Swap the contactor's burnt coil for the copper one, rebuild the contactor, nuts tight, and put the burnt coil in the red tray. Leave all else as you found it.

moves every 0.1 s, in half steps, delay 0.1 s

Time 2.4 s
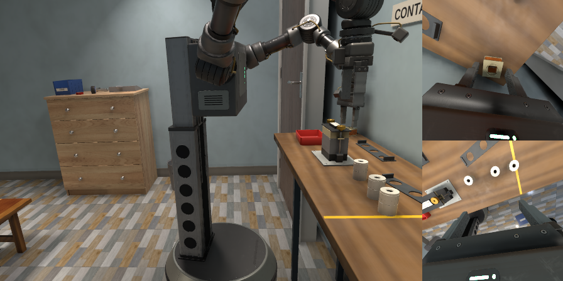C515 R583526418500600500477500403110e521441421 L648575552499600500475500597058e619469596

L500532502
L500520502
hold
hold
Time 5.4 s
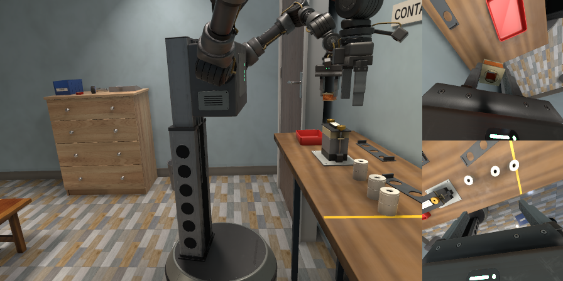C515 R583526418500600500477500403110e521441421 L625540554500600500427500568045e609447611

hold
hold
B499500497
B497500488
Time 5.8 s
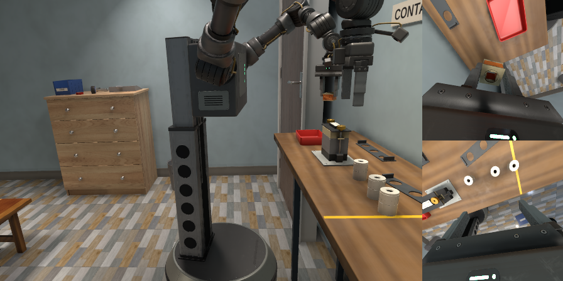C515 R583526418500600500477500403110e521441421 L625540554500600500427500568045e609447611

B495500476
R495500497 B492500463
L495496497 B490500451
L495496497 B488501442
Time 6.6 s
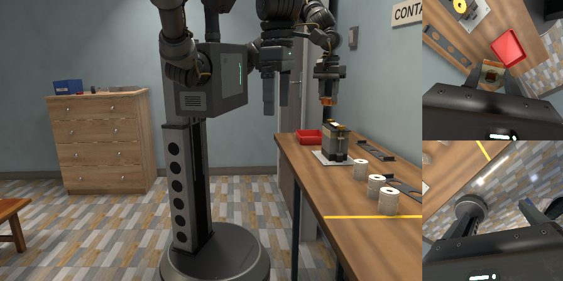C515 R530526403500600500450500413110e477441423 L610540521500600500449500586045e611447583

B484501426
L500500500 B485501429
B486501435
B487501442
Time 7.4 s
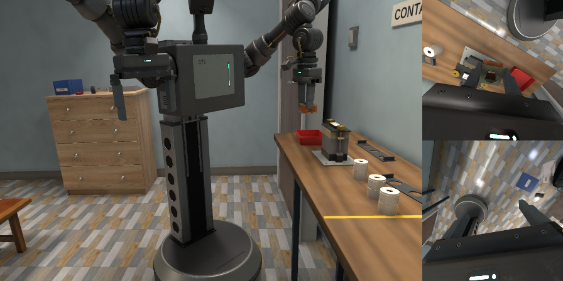C515 R461526408501600500422500437110e415441448 L578540489500600500484500599045e601447544

R508500500 L506500501
hold
hold
hold
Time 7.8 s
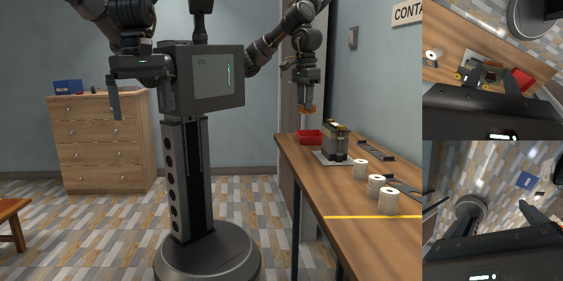C515 R462526408500600500422500437110e415441449 L579540489500600500484500599045e601447544

hold
L500492500
L501488496500498500500
L503496476500486500500
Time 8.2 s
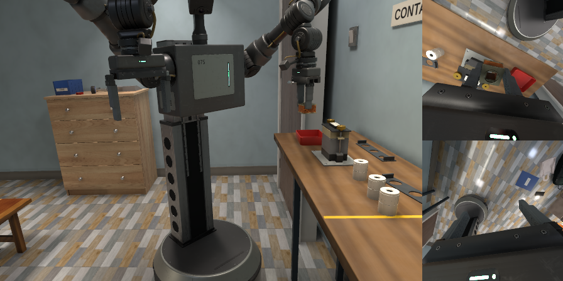C515 R461526408500600500422500437110e415441449 L578539489500600500484500599045e600447544

L504510454500472500500
L505520440500464500500
L506524438500462500500
L505526442498462500500
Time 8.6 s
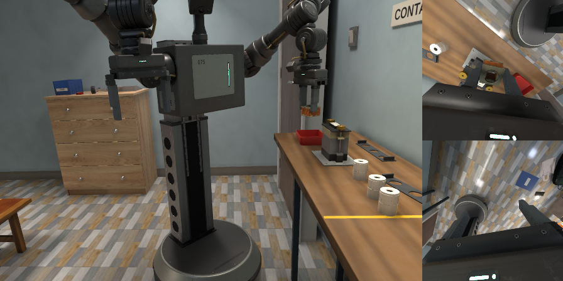C515 R461526408500600500422500437110e415441449 L579542479500600501465499594045e598450538

L506524446498462498500
L506524446498462498500
L506526444500462500500
L507526442500462500500
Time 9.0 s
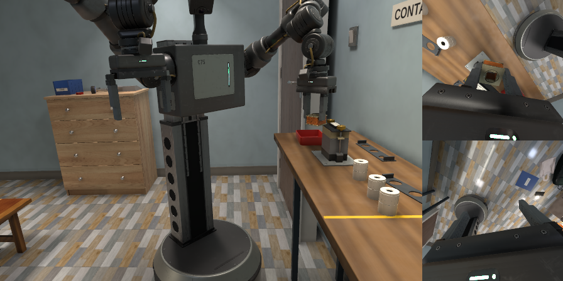C515 R461526408500600500422500437110e415441449 L580547468500600500441500581045e593457529

L506526444500462500500
L504528446498462500500
L503530448498464500500
L504536454498464498500
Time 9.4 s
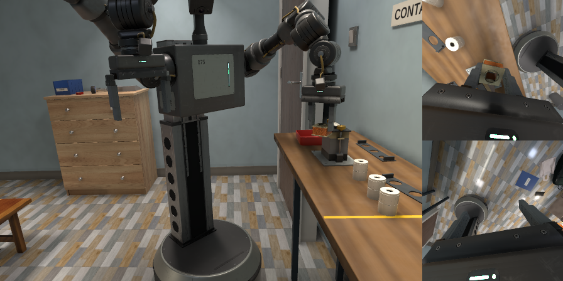C515 R461526408500600500422500437110e415441449 L581553457499600500422499563045e586466519

L504544462500462498500
L503552470500462500500
L503558478498464500500
L503560486498464500500
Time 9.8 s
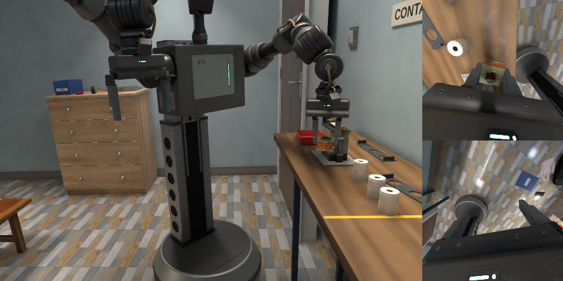C515 R461526408500600500422500437110e415441449 L582564448500600500407500537045e579481511

L502558492500462500500
L501554496500462500500
L500548498500466500500
L500538498500478500500
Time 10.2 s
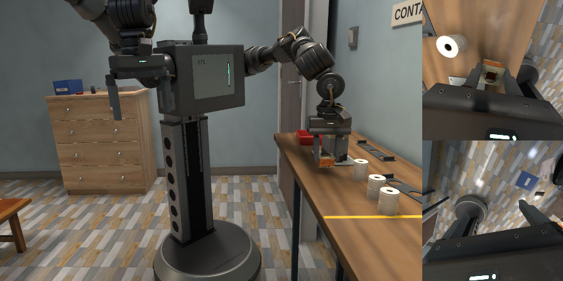C515 R461526408500600500422500437110e415441449 L582575447500600500401500512045e578491508

L500528500
L500516500
hold
hold
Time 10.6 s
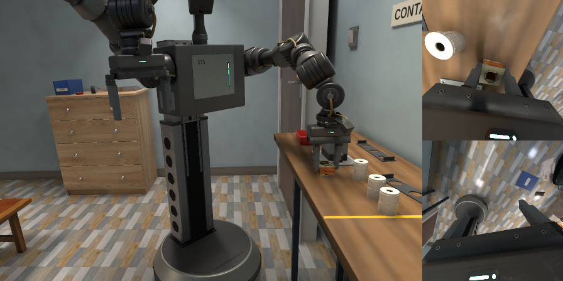C515 R461526408500600500422500437110e415441449 L582579447500600500400500508045e577494508

L500500502
hold
hold
L500500502500500498513
hold
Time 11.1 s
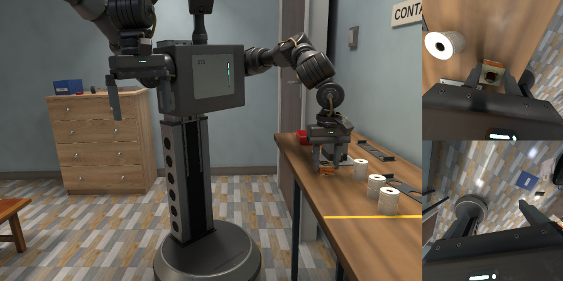C515 R461526408500600500422500437110e415441449 L582579447500600500400500508045e578493508

hold
hold
L500488500500508500500
L500466500500524500500
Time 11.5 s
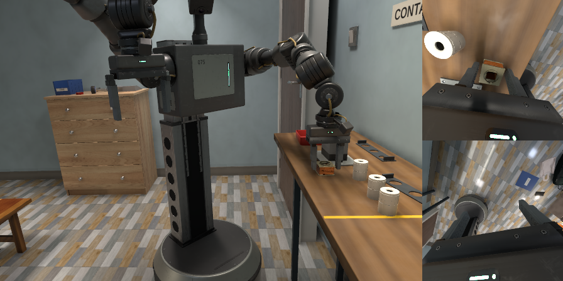C515 R461526408500600500422500437110e415441449 L582579447500600500400500508058e578493508

L500442500500536500500
L500424500500540500500
L500416500500540502500
L500416500500540500500
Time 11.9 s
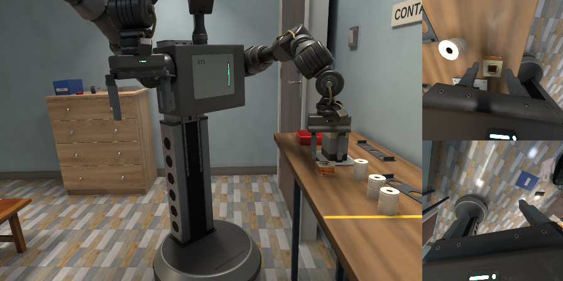C515 R461526408500600500422500437110e415441449 L582569447501600500404501529058e577485509

L513426515500540500480
L534444540502542500500
L556460562502540500500
L562470569500540502500
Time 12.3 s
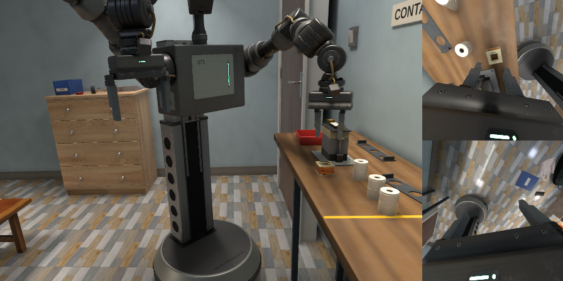C515 R461526408500600500422500437110e415441449 L585554450501600500416500555041e580472514

L562474571500540502500
L560478571500540500500
L547484556500532500500
L525494528e525492524
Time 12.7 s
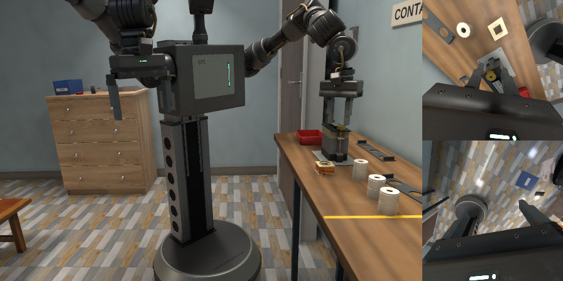C515 R462526408500600500422500437110e415441449 L598549465500600500436500576038e594462527

L507500508502504500500e507504504
hold
hold
hold
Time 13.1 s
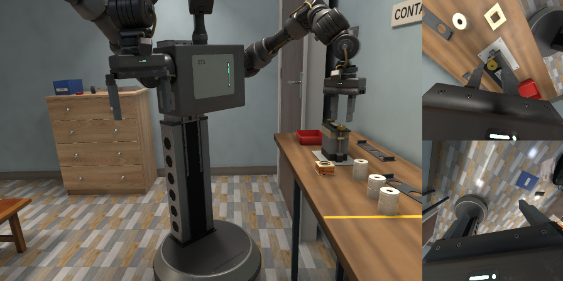C515 R461526408500600500422500437110e415441449 L601548468500600500441500581038e598461530

hold
L502512500500516500500
L502524500500532500500e507514497
L502528500500540500500e511520496
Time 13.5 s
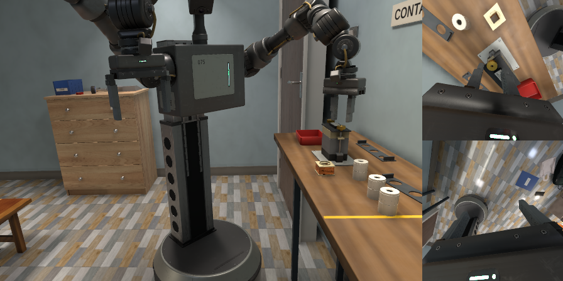C515 R461526408500600500422500437110e415441449 L601549468500600500444500583038e598461530

L502520500498538500500e509514498
L500512500498526500500
hold
hold
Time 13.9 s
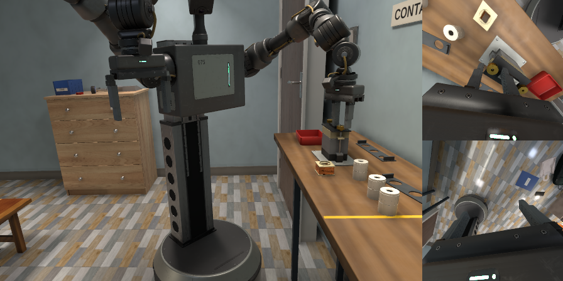C515 R462526408500600500422500437110e415441449 L601553468500600500467500594038e599464529

L500498500500498500462
hold
hold
hold
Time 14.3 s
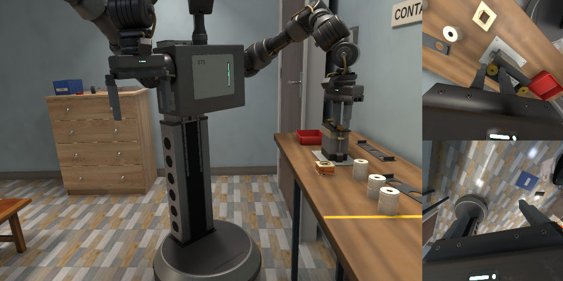C515 R461526408500600500422500437110e415441449 L601553468500600499467501594023e599464529

hold
hold
L500500500500456500500
L500500500500414500500
L500500500500390500500
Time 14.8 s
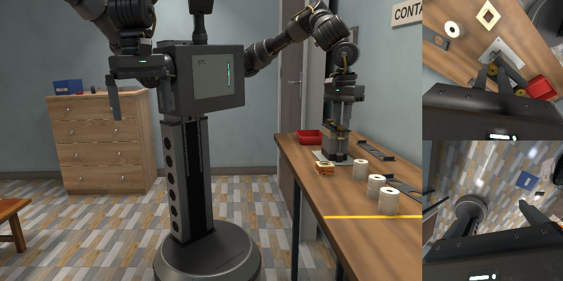C515 R461526408500600500422500437110e415441449 L601553468500600500449501586022e600464529

L500500500500388500500
L500500502500388500500
L500500502500388502500e506510499
L500500502500388502500e502500500
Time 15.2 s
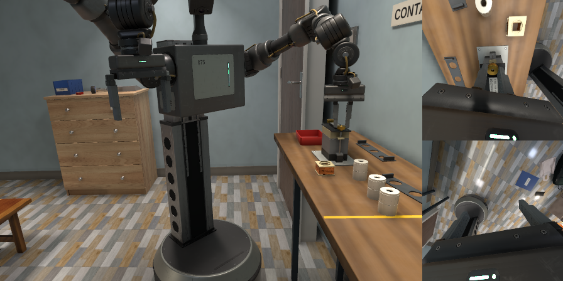C515 R461526408500600500422500437110e415441449 L601553468500600500403500525022e602469529

L500500502500388500500e500498500
L500500502500388500500e500500500
L500500502500388500500e498498500
L500500502500388500500
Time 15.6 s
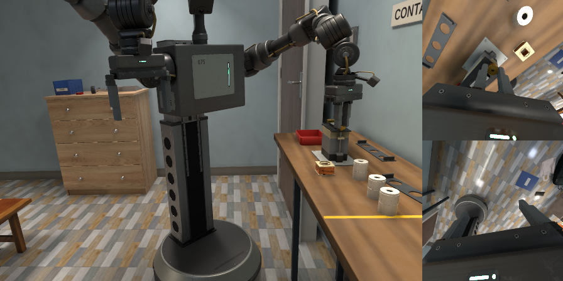C515 R461526408500600500422500437110e415441449 L601553468500600500419500441022e602469529

L500500502500388500500e500500500
L500500500500388502500e500498500
L500500500500388500500e498498500
L500500500500388500500e500498502
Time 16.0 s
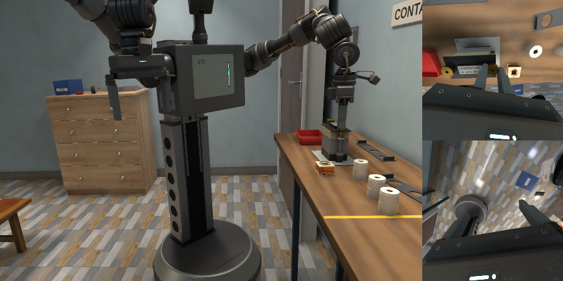C515 R461526408500600500422500437110e415441449 L601553468500600500485500401022e602469529

L500500500500388500500e502502502
L500500500500388500500e502500502
L500500500500388500500e500498502
L500500500500388500500e502500502
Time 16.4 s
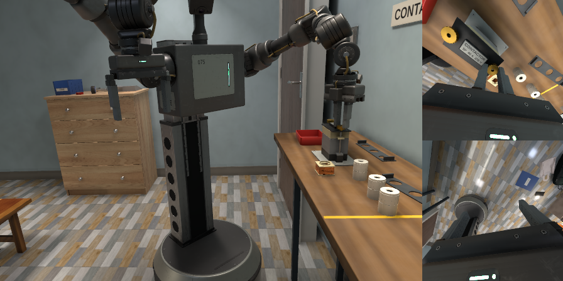C515 R461526408500600500422500437110e415441449 L601553468500600500551500414022e602470529

L500500500500388500500e502500502
L500500500500388500500e503504503
L500500500500388500500e502500502
L500500500500388500500e500496502
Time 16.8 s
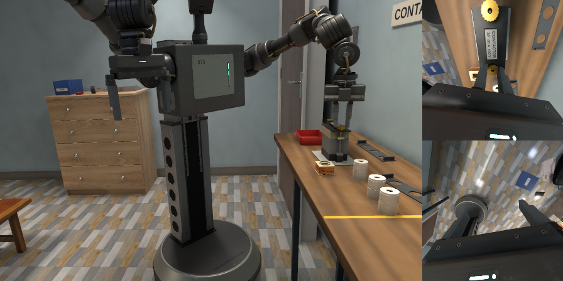C515 R461526408500600500422500437110e415441449 L601553468500600500597500476022e602470529

L500500500500388500500
L500500500500388500500e502502502
L500500500500396500500
L500500500500432500500
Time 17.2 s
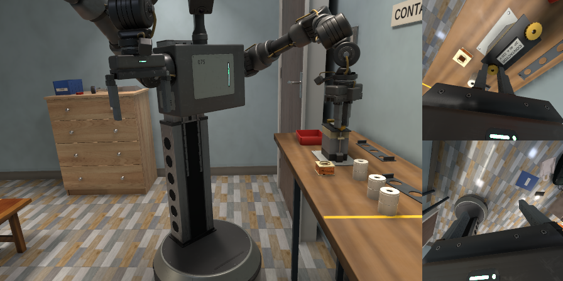C515 R462526408500600500422500437110e415441449 L601553468500600500586500551022e602470529

hold
hold
hold
L500500500500500500510
hold
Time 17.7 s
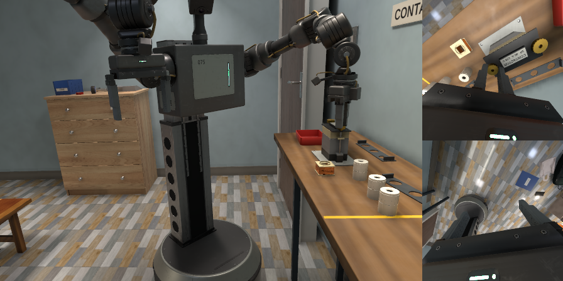C515 R461526408500600500422500437110e415441449 L601553468500600500574500568022e603471529

hold
hold
L500500500500524500500
L500500502500566500500e493480505
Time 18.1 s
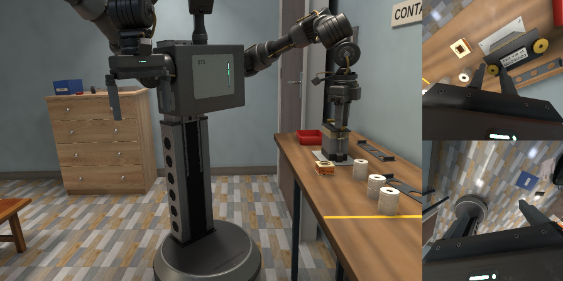C515 R461526408500600500422500437110e415441449 L601553468500600500574500567032e603471529

L500500502500598500500
L500498502500610500500
L500498500500612500500
L500500500500614500500
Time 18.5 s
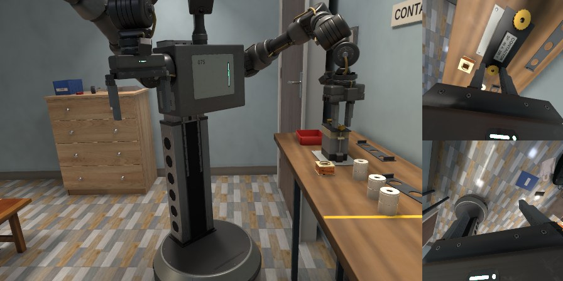C515 R461526408500600500422500437110e415441449 L601553468500600500600500506032e601467529

L502500500498612500500
L500500500500612500500e498496502
L500498500500612500500
L500500500500614500500e500500500
